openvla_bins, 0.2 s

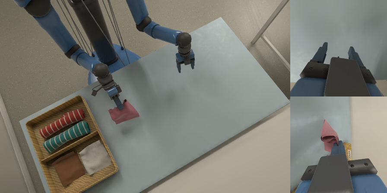R -132 57 1193, 40 84 35, 26 26 -93, 4. L 243 -169 1324, 19 55 81, -96 28 3, 70. Base. Camera 1318, -4 -31 -95

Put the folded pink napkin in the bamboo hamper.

128 128 128 128 128 128 14 128 128 128 128 128 128 189 132 128 128
